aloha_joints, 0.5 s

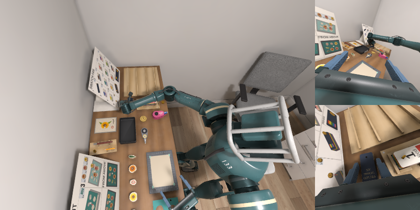R joints 78 43 -88 58 -137 99 114, 559 -518 31, -8 -72 -68, -99 13 -2, 51. L joints 0 14 10 142 -98 73 -26, 360 104 186, 46 -89 -7, -88 -46 9, 110. Torso joints 297. Base. Camera 501 166 1004, -13 -54 -83, -99 13 7
[0.003, 0.253, 0.180, 2.485, -1.716, 1.267, -0.446, 1.00, 1.370, 0.750, -1.539, 1.011, -2.395, 1.722, 1.986, 0.46, 0.297, 0.000, 0.000, 0.000]

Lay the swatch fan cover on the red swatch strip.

[0.003, 0.253, 0.180, 2.485, -1.716, 1.267, -0.446, 1.00, 1.364, 0.748, -1.540, 1.001, -2.396, 1.712, 1.985, 0.30, 0.297, 0.000, 0.000, 0.000]
